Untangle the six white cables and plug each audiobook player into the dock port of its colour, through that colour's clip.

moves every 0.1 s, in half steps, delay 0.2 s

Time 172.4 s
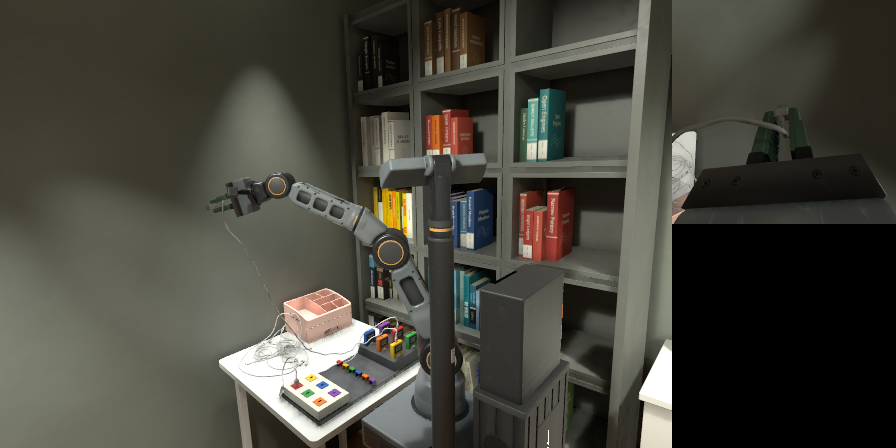C510 R412528518404523517477403505015e529562496

R547490623502526505500
R532518603497522492500
R514552579489518477500
R492594540472514465500
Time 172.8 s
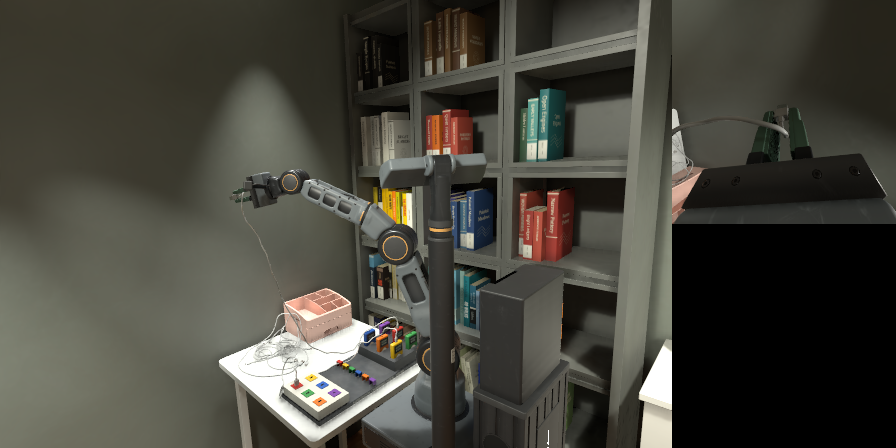C510 R421526543408519534482402507015e535561500

R479622512458514458500
R471634491449514459500
R466634482448516460500
R462628472450518466500
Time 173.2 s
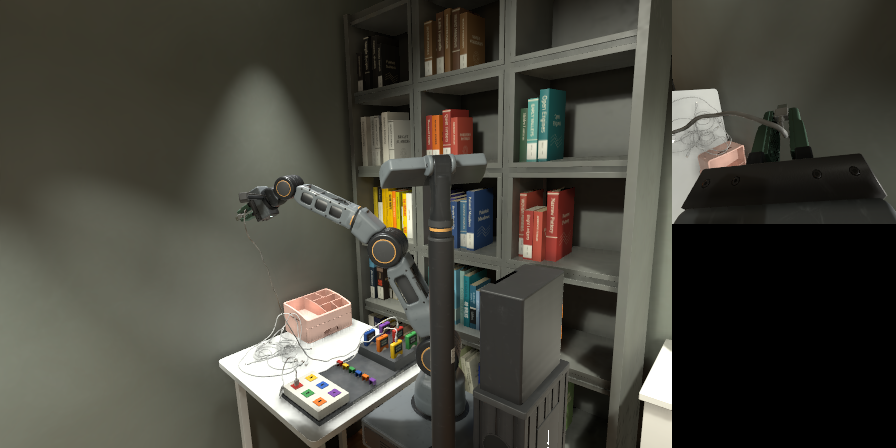C510 R420546550420549535460414531015e529564504

R460614464455518473500
R473570472473512483500
R491524487
hold
